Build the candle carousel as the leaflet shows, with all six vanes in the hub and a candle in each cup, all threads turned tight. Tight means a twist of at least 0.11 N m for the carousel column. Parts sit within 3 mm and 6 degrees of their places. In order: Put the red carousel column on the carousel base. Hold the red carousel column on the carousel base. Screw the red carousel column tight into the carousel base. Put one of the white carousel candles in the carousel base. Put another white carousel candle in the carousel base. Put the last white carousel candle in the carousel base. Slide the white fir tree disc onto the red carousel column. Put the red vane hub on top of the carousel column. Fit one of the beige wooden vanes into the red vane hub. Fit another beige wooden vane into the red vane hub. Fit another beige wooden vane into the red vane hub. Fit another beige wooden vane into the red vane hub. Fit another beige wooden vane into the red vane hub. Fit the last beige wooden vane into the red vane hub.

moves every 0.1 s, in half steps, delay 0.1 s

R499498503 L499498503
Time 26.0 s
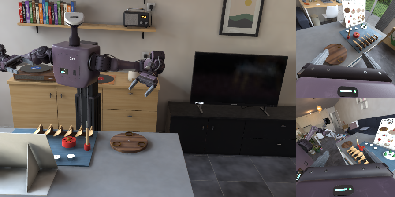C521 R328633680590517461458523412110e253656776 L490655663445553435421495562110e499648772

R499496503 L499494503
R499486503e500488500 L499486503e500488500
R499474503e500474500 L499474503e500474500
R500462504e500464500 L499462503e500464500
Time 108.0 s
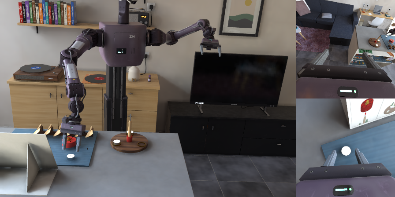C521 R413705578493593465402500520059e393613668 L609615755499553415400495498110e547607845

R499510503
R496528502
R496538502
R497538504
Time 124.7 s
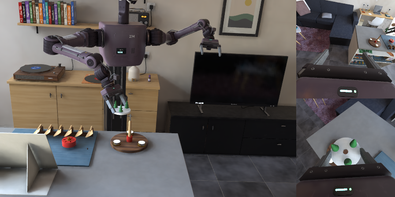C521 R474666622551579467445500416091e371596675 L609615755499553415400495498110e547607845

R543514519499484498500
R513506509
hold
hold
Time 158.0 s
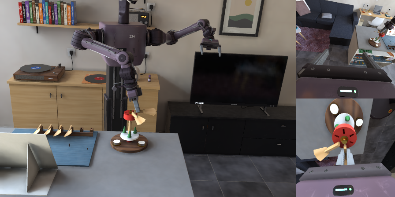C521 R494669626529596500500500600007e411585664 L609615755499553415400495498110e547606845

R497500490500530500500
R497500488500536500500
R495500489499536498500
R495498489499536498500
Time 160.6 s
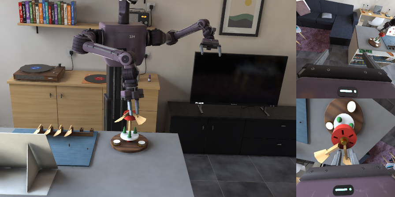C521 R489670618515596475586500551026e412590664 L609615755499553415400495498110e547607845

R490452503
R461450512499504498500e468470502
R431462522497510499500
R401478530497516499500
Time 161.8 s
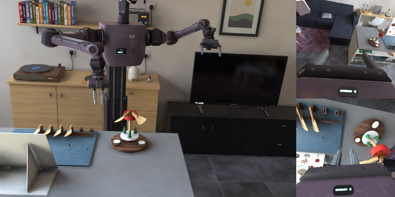C521 R437665633507594468597501525026e364587680 L610615755499553415400495498110e547606845

R407574529497514499500
R412578529499514498500
R416580527499514498500
R419580526498512501500
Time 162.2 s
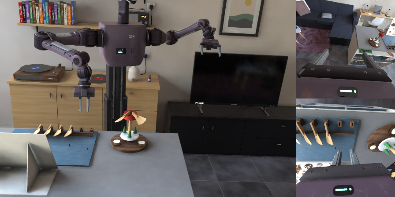C521 R417682640504594466599500514026e350595694 L609615755499553415400495498110e547606845

R425574523497512499500
R438558519497510499500
R456540515499506498500
R478520509
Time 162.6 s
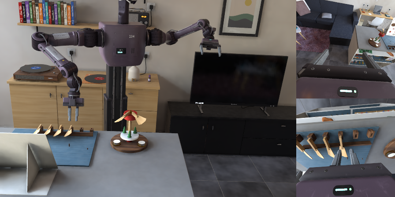C521 R401698644501593464600500505026e343598705 L609615755499553415400495498110e547606845

R493506503
R499500503
hold
hold
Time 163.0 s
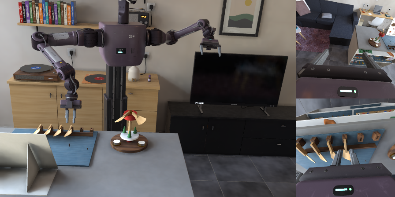C521 R398701645502593464600500503026e342598707 L609615755499553415400495498110e547606845

hold
R499498503
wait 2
R500516500
R501532502
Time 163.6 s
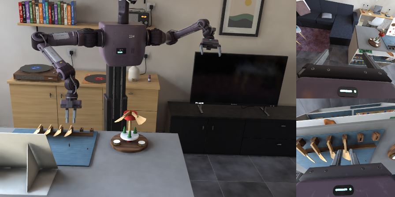C521 R398700646502593464600500504026e342598707 L609615755499553415400495498110e547606845

R499536503
R496530502500502500500
R497518504
hold
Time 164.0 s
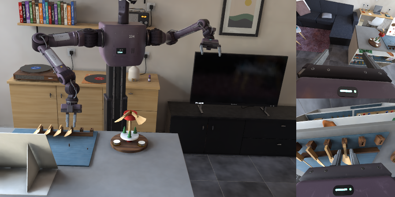C521 R398708645501593464600500503026e344599703 L609615755499553415400495498110e547606845

hold
hold
R498498501500500500474
hold
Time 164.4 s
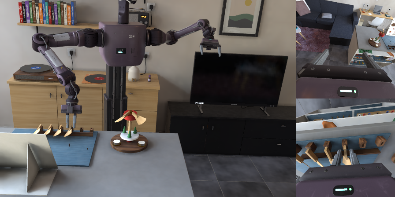C521 R398708646501593464600500503026e344599703 L609615755499553415400495498110e547606845

hold
hold
hold
hold
R498496501
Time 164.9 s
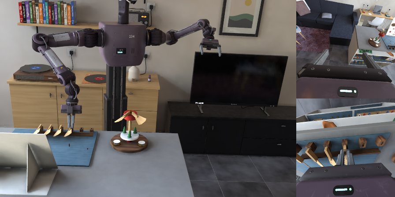C521 R398708646501593464600500503007e344599703 L609615755499553415400495498110e547606845

R498476501
R503452501498498501500
R515438499500492500500
R533432495500484500500
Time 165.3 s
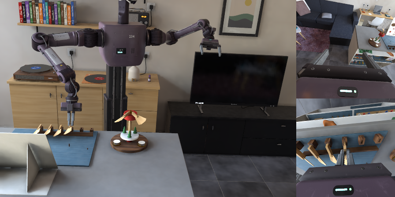C521 R398703645501593464600500503007e342598705 L609615755499553415400495498110e547606845

R557428488500474500500
R576424483500464500500
R583420482501460502500
R583420484500460500500e529480450
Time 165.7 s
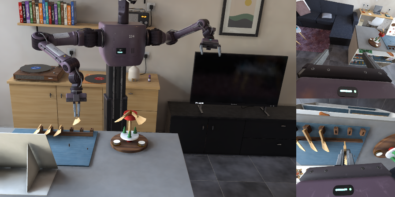C521 R410687643508593465597500523007e344597703 L609615755499553415400495498110e547606845

R583422484500460500500
R586422485500460500500
R592430489500456500500
R598438491500454500500
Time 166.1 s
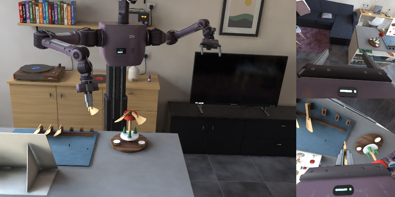C521 R430670639518593469586500552007e351592692 L609615755499553415400495498110e547606845

R605452492500450500500e565468442
R611464495499448498500
R613478499499448498500
R614490502502446499500
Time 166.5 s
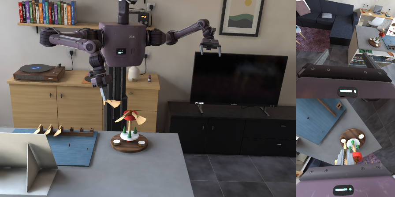C521 R453659637528593478560500580007e365586679 L609615755499553415400495498110e547607845

R615498500500446500500
R610502493499446498500e603488459
R600510481499450498500
R584514466499456498500
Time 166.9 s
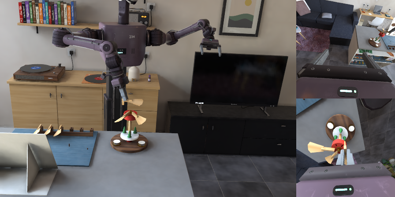C521 R479658636534594493522500598007e387584668 L610615755499553415400495498110e547607845

R554518460499468498500
R527518460499480498500
R508510474
hold
